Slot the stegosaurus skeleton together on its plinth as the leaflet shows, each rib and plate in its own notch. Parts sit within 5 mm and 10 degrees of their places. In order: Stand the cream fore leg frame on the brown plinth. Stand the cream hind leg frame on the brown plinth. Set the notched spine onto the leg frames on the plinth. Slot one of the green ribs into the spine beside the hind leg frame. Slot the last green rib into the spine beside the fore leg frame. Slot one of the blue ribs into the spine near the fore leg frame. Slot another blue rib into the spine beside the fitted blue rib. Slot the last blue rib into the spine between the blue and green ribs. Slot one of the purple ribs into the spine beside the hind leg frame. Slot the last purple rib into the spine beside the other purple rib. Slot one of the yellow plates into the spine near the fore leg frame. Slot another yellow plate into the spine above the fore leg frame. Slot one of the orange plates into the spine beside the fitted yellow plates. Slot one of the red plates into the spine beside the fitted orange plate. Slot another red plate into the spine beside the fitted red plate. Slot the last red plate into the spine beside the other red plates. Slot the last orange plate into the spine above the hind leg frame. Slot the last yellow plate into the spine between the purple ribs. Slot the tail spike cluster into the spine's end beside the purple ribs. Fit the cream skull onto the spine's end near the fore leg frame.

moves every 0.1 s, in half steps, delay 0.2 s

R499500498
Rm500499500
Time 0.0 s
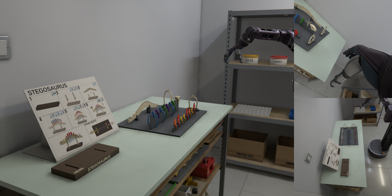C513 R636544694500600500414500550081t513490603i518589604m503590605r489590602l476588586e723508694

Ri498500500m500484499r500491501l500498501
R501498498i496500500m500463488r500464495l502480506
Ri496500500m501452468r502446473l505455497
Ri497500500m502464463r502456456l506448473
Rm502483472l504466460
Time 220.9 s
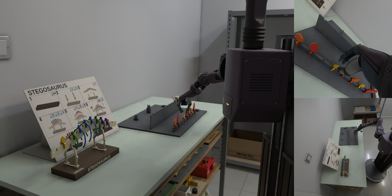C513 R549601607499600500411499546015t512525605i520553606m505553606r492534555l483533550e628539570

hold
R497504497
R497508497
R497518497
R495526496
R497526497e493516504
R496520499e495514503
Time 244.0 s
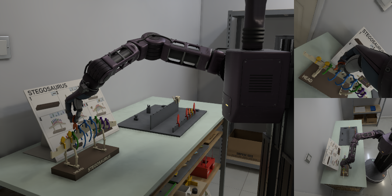C513 R435575483496600501411496546000t513533604i520546606m506546605r492535547l482535543e503514521

hold
hold
R505498497
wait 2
R502498499
hold
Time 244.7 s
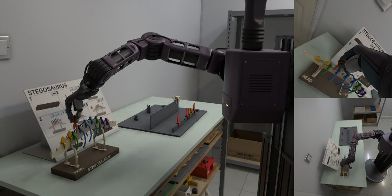C513 R436574483496600501411496546000t513533604i520546606m506546605r492535547l482535543e503513521

R502498499
hold
R502502499502500501500
R502506499
R502508499502500499500
R502508499
R502508499502500501500
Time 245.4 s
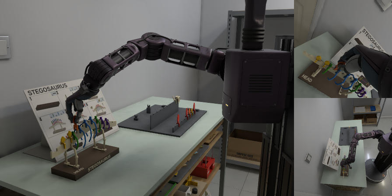C513 R436575483496600502411496546000t513533604i520546606m506546605r492535547l482535543e503514521

R503508497
R503508497
R501508498
R501508498
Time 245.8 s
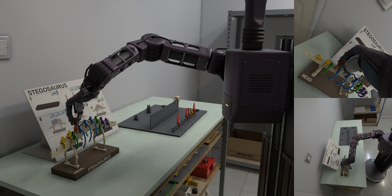C513 R436577483496600503411495546000t513533604i520546606m506546605r492535547l482535543e503515520

R502510499
R502510499
R502508499
R501506498
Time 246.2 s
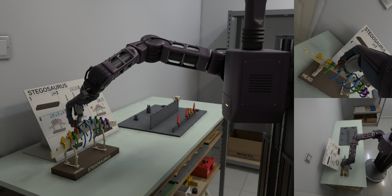C513 R436579483496600503411495546000t513533604i520546606m506546605r492535547l482535543e502516520

R502504499
R502502499
hold
hold
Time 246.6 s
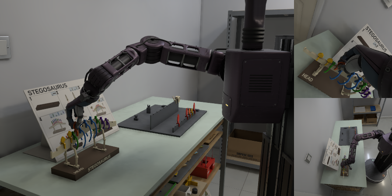C513 R436580483496600503411495546000t513533604i520546606m506546605r492535547l482535543e502517520

Rt500504499i500497499m500498499
Rt499500500i500499500m500499500
Rt500498500i500502500m500502500
Rt500496500i499505500m500504500
Rt500494500i500509500m500507500r500500501l500500501
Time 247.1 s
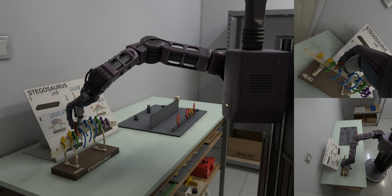C513 R436580483496600503411495546003t512531605i520546606m506547605r492535547l482535543e502517520

Ri500506500r500499504l500498504
Rt500497500r500499503l500499503
Rr500499505l501498503
Rr500499504l500499503
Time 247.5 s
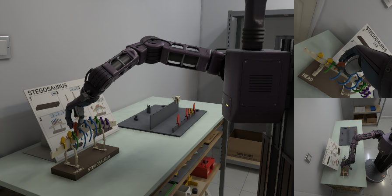C513 R436580483496600503411495546015t512526605i520553606m506553605r492535550l482533546e502517520

Rl500500503
hold
Rr500500502l501500501
Rl501500501
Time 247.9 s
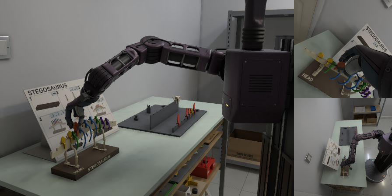C513 R436580483496600503411495546015t512526604i520553606m506553605r492534555l482533549e502517520

hold
R501494498l500500501
R502488499
R502468501
R503452509
R506446535e515462534
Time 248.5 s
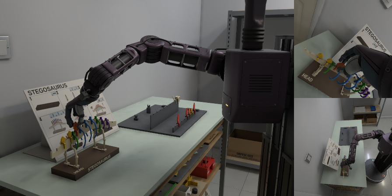C513 R436578483496600503411495546015t512526604i520553606m506553605r492534556l482533550e503516521

R512454564
R520468592
R526482606499500498500
R533494610e541486598
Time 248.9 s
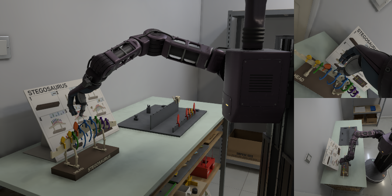C513 R437569495496600503411495546015t512526604i520553606m506554605r492534556l482533550e506509531

R538500610e547488594
R543504605
R550508603
R556510599
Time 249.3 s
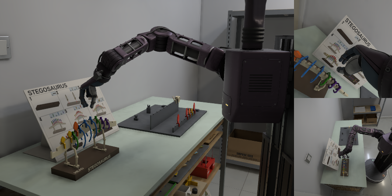C513 R444569517497600502411496546015t512526604i520553606m506554605r492534556l482533550e515507550

R562512598499500498500e571506584
R568512594
R573514589
R577516584e589542579
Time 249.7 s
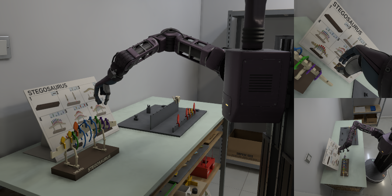C513 R456571536497600501411497545015t512526604i520553606m506554605r492534556l482533550e529509567

R582516581501500498500e595550573
R585516576
R590518574
R592518568
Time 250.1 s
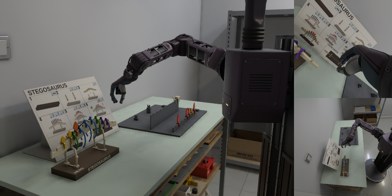C513 R471575553498600501411498545015t512526604i520553606m506554605r492534556l482533550e547517582

R595518565499500498500
R597520559
R600520556
R599520551e626566497
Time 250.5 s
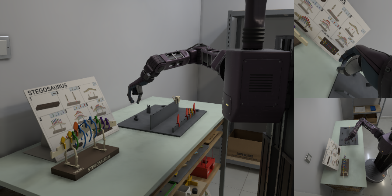C513 R490578566498600500411498545015t512526604i520553606m506554605r492534556l482533550e571530589

R602522550e627554482
R604522549e630542471
R606522545501500498500e627542459
R605526538e620536449
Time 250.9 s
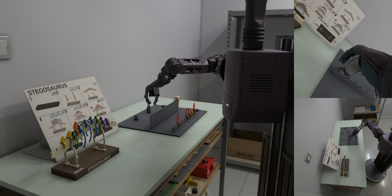C513 R510583577498600500411498545015t512526604i520553606m506554605r492534556l482533550e597542587

R602528535e610530441
R591528530e595520441
R577530523499500498500e575512447
R552530514
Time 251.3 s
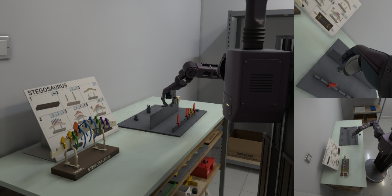C513 R530588584499600500411499545015t512526604i520553606m506554605r492534556l482533550e619548576

R533532508
R513526504
R504520501
R498512499
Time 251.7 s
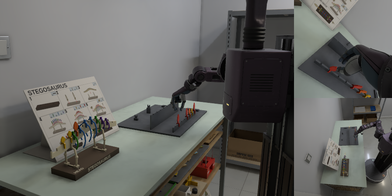C513 R539594587500600500411500545015t512526604i520553606m506554605r492534556l482533550e627549570

hold
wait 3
R497500497
R495502496
hold
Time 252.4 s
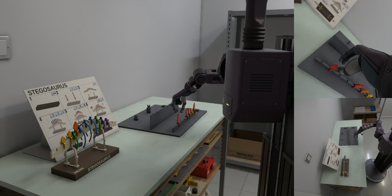C513 R539595587500600500411500545015t512526604i520553606m506554605r492534556l482533550e627549570

hold
hold
R496506499
R496514499
R496528499
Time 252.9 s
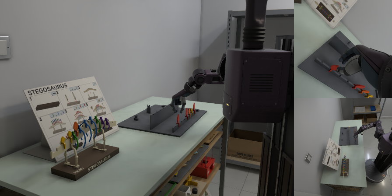C513 R538596587500600500411500545015t512526604i520553606m506554605r492534556l482533550e626550570

R499536498e499518496
R499538498
R499532498
R499520498
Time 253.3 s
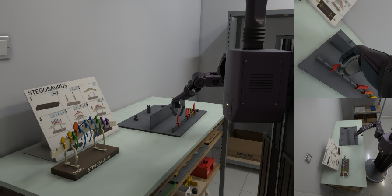C513 R538601587500600500411500545015t512526604i520553606m506554605r492534556l482533550e626552570

R498510499
hold
hold
R499500498
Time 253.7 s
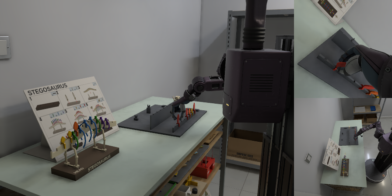C513 R538605587500600500411500545015t512526604i520553606m506554605r492534556l482533550e625553570

Rt500505500i500494500m499494500
hold
Rt500505500i500494500m500494500
Rt500505500i500493500m500494500
Rt500504500i500494500m500494500
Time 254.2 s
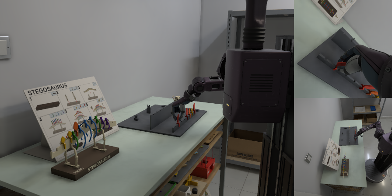C513 R538605587500600500411500545005t513530604i520548606m505548606r492534556l482533550e625553570

Rt500502500m500497499
Rt501506498i499497498r500500499l500500499
Rt501511496i499496498m500497497r500500497l500500498
Ri499497498
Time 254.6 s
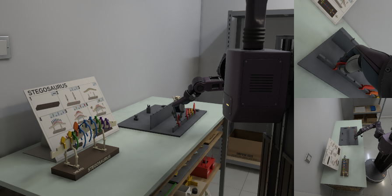C513 R538605587500600500411500545002t512530605i520544606m505545606r492534556l482533550e625553570

Rt501511496i499494498m499494497l501500498
Rt501510497i498494498r500500498l501501498
Rr500500498
hold
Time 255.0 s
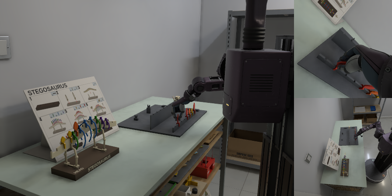C513 R538605587500600500411500545000t512532604i521545606m505546605r492534553l483533547e625553570

R499498498m500495498r500500498l500500498
R499494498
R499488498
R497468497r499500498l500500498
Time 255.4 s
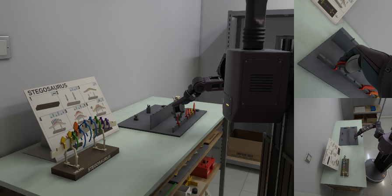C513 R538605587500600500411500545000t512532605i520544606m505545605r492534550l483534545e625553570

R489450497
R462440488e468488528
R431440479r500501499l500501499e435492547
R404448471500502500500e408488562
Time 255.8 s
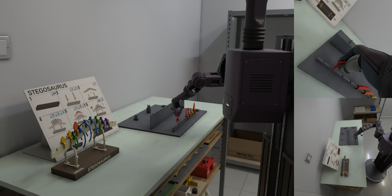C513 R537598586500600500411500545000t512532605i520544606m505545606r491533549l482534544e625551571

R393456465e390474565
R388460462
R389462458
R391466452502500501500r500501499
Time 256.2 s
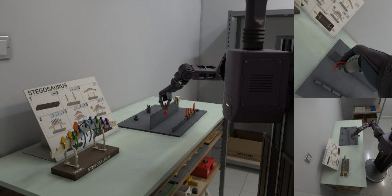C513 R516587580500600500411500546000t512532605i520544606m505545606r492534548l482535543e603546584

R392468448
R394468445
R396468443499502502500
R398470437
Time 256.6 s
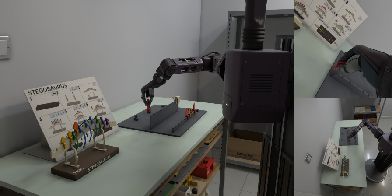C513 R497582572500600500411500546000t512532605i520544606m505545606r492535547l482535543e583537589

R401470432
R405470427e384448463
R408470424502500501500
R414470419
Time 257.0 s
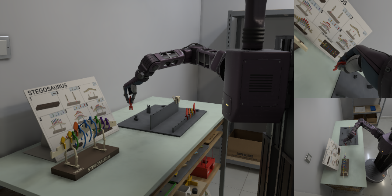C513 R475575558500600500412500547000t512532605i520544606m505545606r492535547l482535543e553523585

R419472415
R425472410499502502500
R429472403e415464424
R435474397e420454413
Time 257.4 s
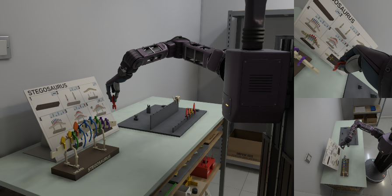C513 R460571544500600501412500547000t512532605i520544606m505545606r492535547l482535543e537517576

R442474395e430454408
R451476393e437466405
R459480389502502501500e445468400
R466482385e452476397
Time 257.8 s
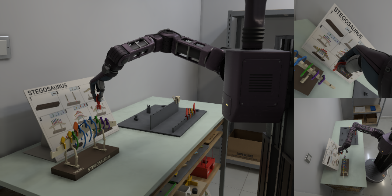C513 R446565522500600500412500548000t512532605i520544606m505545606r492535547l482535543e518508555

R470486384e459488402
R480496394499500502500e467496410
R486508408e474500421
R493520435
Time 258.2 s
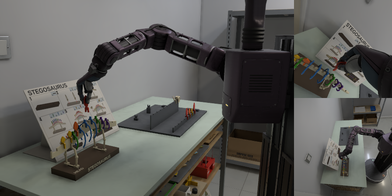C513 R440563500500600501413499549000t512532605i520544606m505545606r492535547l482535543e509505535

R497528461
R501528484
R502522494t502511496i499495498r500501500
R503512497
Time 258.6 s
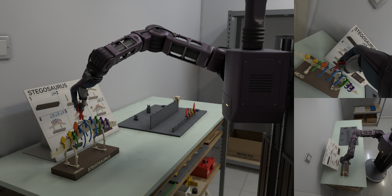C513 R439568491499600501413499549000t512532605i520544606m505545606r492535547l482535543e506507527

R503506497
hold
hold
hold
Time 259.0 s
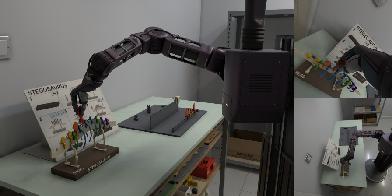C513 R439570490499600501413499549000t513532605i520544606m505545606r492536547l482535543e505508527

R502498499500502500500
hold
R502502499503500505500
R505504497504498507500
R505506497505498506500
R504508499
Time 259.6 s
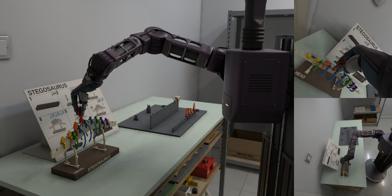C513 R439570491498600502413497549000t513532605i520544606m505545606r492536547l482535543e506508527

R502510499
R501510498
R501508498
R502508499
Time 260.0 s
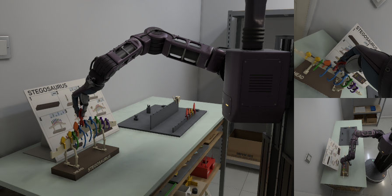C513 R439572491496600503413495548000t513532605i520544606m505545606r492536547l482535543e505509527

R502508499
R502508499
R502508499
R503508497
